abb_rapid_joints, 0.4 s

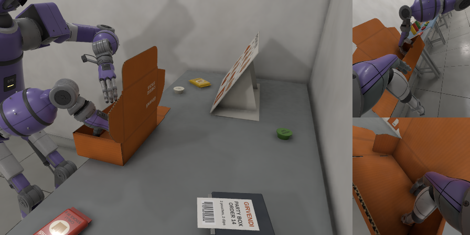R joints 79 24 -39 91 45 -77 5, 606 -77 867, 0 0 -100, 83 56 0, 60, tips 15 9 124, 21 84 125, 4 84 125, -13 85 122. L joints 56 78 -38 141 59 -43 19, 403 153 906, 17 -16 -97, -69 69 -23, 96, tips 15 9 124, 21 -102 125, 4 -102 126, -13 -102 121. Torso joints 375. Base. Camera 1082 -598 1336, -39 79 -47, 90 44 0
T_ROB_R: MoveAbsJ [78.6,24.5,-39.4,91.0,45.3,-77.3,5.5], vmax, fine, tool0;
T_ROB_R: g_MoveTo 59.7;
T_ROB_R: Set_thumb [15.0,9.0,124.3];
T_ROB_R: Set_index [20.8,83.8,125.3];
T_ROB_R: Set_middle [3.7,83.7,125.0];
T_ROB_R: Set_ring [-12.5,84.6,121.5];
T_ROB_L: MoveAbsJ [55.8,77.9,-37.6,141.4,59.2,-42.7,19.0], vmax, fine, tool0;
T_ROB_L: g_MoveTo 95.7;
T_ROB_L: Set_thumb [15.1,8.7,124.1];
T_ROB_L: Set_index [21.2,-102.4,125.3];
T_ROB_L: Set_middle [3.8,-101.7,125.7];
T_ROB_L: Set_ring [-13.0,-102.4,121.4];
Set_torso [375.0];
Set_base [0.0,0.0,0.0];

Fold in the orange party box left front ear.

T_ROB_R: MoveAbsJ [78.3,24.1,-40.0,89.4,45.3,-77.1,4.9], vmax, fine, tool0;
T_ROB_R: g_MoveTo 62.8;
T_ROB_R: Set_thumb [15.8,9.5,124.4];
T_ROB_R: Set_index [20.8,85.8,125.3];
T_ROB_R: Set_middle [3.5,88.0,127.0];
T_ROB_R: Set_ring [-12.5,85.2,121.5];
T_ROB_L: MoveAbsJ [57.2,75.4,-38.8,131.2,67.7,-39.5,6.4], vmax, fine, tool0;
T_ROB_L: g_MoveTo 95.9;
T_ROB_L: Set_thumb [15.2,9.2,124.2];
T_ROB_L: Set_index [21.1,-101.9,125.5];
T_ROB_L: Set_middle [3.8,-102.1,125.6];
T_ROB_L: Set_ring [-13.0,-102.6,121.4];
Set_base [0.2,0.1,0.0];
